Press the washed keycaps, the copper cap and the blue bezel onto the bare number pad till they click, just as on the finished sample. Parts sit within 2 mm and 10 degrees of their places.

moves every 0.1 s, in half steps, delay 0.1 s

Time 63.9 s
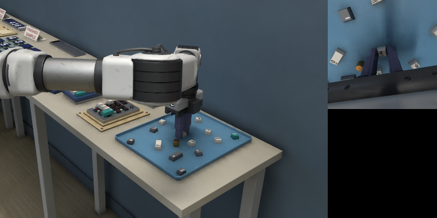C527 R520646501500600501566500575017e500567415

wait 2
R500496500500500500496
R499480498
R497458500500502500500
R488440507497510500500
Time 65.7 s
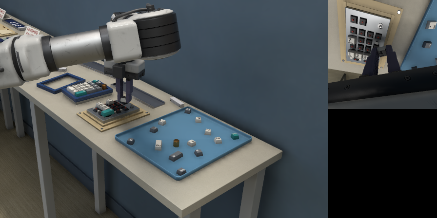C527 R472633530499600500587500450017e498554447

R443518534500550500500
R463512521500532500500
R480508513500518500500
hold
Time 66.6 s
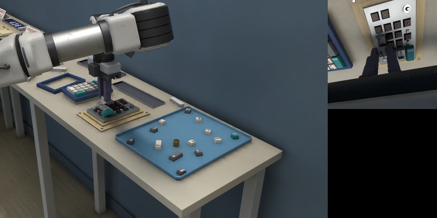C527 R461636536500600500566500425017e496555455

R499514498
R500518500
R500516500
hold
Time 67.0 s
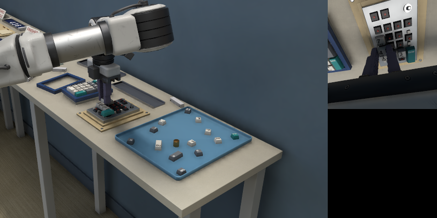C527 R460639536500600500566500425017e496557456

R500502500
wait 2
R500500500500500500510
R500500500500500500504
R500494500
R500482500
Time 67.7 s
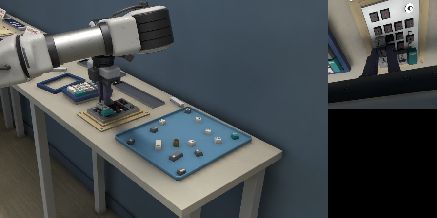C527 R460639536500600500566500425017e496557456

R496480505
R485488514
R483500518
R489506511
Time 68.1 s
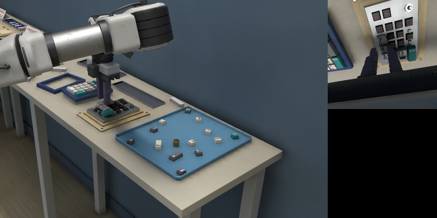C527 R459637538500600501566500425021e495555458

R496512505
R498518501
R500520500
R500520500
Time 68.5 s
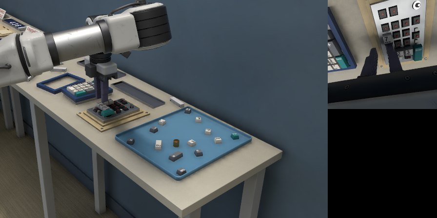C527 R458638539500600501566500425021e494556459

hold
hold
R500496500
R503478500500502503500
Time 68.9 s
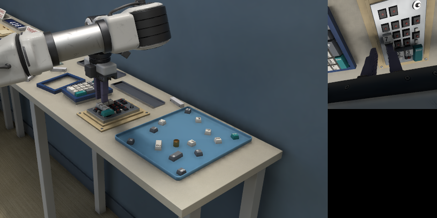C527 R458638539501600500566499425021e494556459

R516468498501512502500
R532468493500528500500
R565482486500556500500e511492461
R592494482500580500500
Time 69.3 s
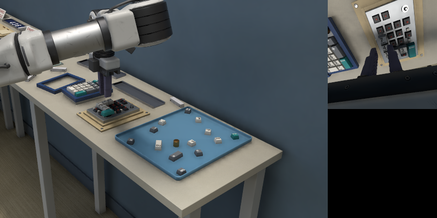C527 R464632538500600500550500414021e495553455

R609502477500594500500
R609500477500596500500
R609500477500596500500
R611500478500596500500
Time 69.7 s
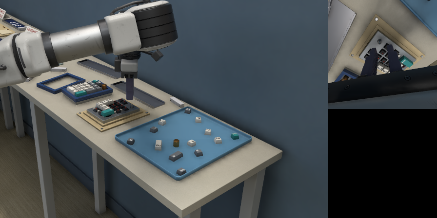C527 R486632533500600500487500401021e498552445

R611502478499596498500
R611502478499596498500
R609500477500596500500
R610502476500596500500
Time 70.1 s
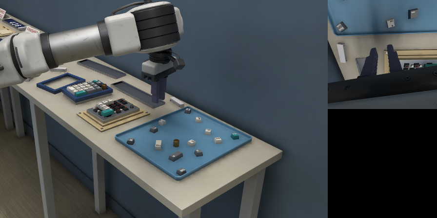C527 R508632528500600500428500431021e498552440

R607514478500594500500
R603528479499590498500
R583536484499574498500
R564534488500556500500
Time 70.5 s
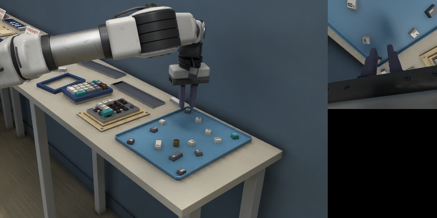C527 R528637524500600500401500485021e499555441

R538526494500534500500
R522516496500520500500
R507506500
hold
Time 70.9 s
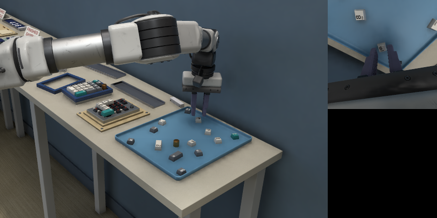C527 R534640523499600500400499502021e499558442

hold
R501512502500500497500
R501524504500498497500
R501530504
R500524503
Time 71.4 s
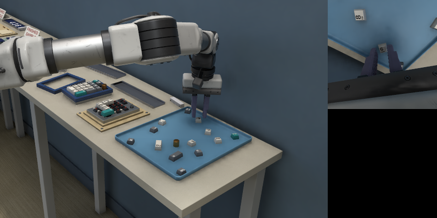C527 R534643523500600500400500501021e499560443

R500516500
R500508500
R500504500
hold
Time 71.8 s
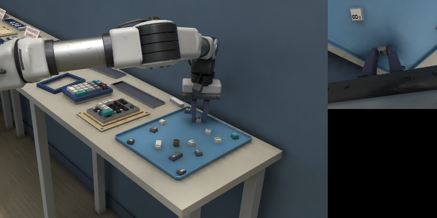C527 R534646523500600500400500501021e499561443

hold
hold
R500500500500500500492
hold
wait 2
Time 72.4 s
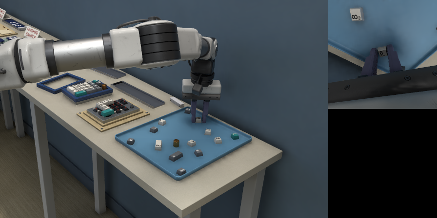C527 R534646523501600500400501501017e499561443

hold
hold
R500488500
R500468500
R494448502500494500500
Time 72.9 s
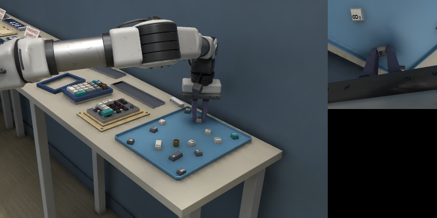C527 R534644523501600500400501501017e499559443

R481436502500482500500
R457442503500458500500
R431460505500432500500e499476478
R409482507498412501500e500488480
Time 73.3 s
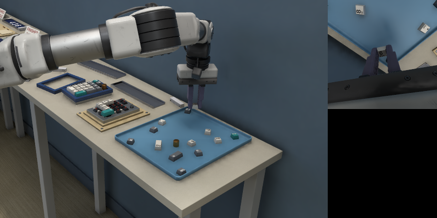C527 R526633524501600501403501474017e499553440

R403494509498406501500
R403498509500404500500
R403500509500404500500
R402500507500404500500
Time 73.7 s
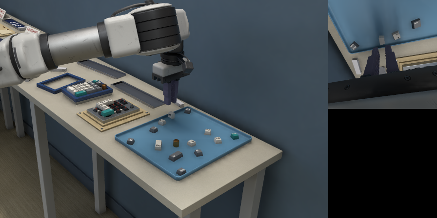C527 R507632526501600500440501420013e498551438

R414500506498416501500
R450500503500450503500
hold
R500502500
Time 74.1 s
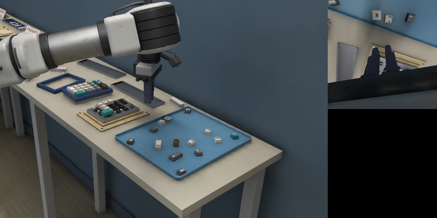C527 R495632527500600500475500403013e498551438

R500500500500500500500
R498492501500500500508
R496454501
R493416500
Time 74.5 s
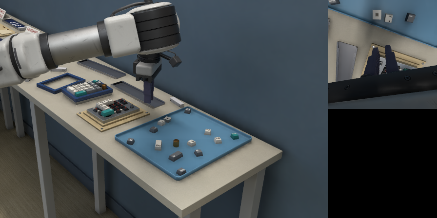C527 R495629527500600500475500403013e498550438

R493414500
R496442501
R498476501
R500492500
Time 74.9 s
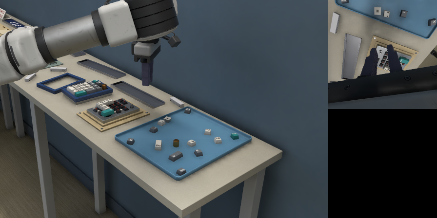C527 R494616527500600501474501403021e496543437

hold
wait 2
R507512500499504498505
R520526500499510498500
R539550498500520500500
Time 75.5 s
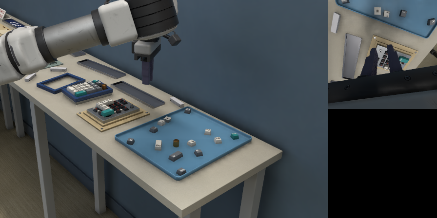C527 R495617527501600500473500404021e497544438

R556568497500528500500
R565580496500532500500
R562578495500530500500
R550564497500526500500
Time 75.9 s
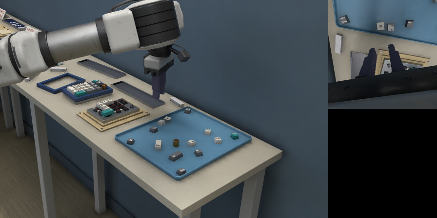C527 R506631526500600500455500411026e499552438

R539548498500520500500
R524530499502512499500
R513518497502506499500
R504514499
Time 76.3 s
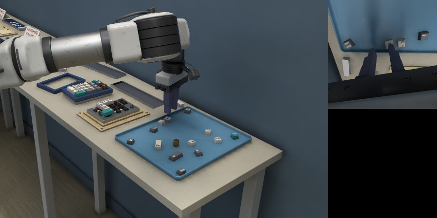C527 R513640526500600500445500417026e499557439

R503518500
R501518502
R500514500
R500508500
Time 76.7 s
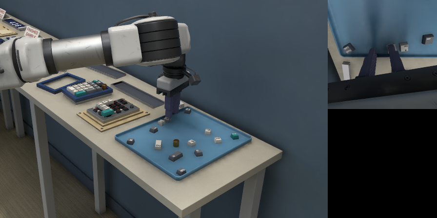C527 R513643526500600500444500417026e499558440

R500506500
R506504498
R512504496
R521504494
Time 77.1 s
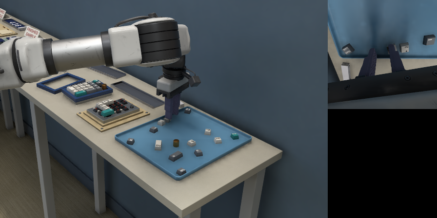C527 R514644526500600500444500417026e500559440

R524504495
R525504493
R522504496
R518504497
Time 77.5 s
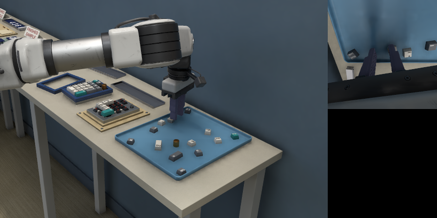C527 R518644524500600500444500417026e500559439

R512502499
R506494498
R502486499498500497500
R497482500492500486500
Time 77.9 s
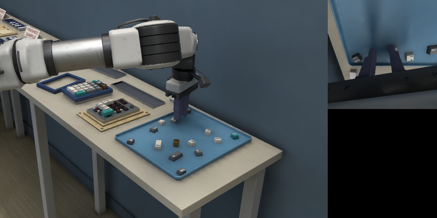C527 R520643524500600500444500417026e500559439

R490486497482498471500
R480492493465494444500
R476494491450492422500e459446617
R478490494452492424500e462482615
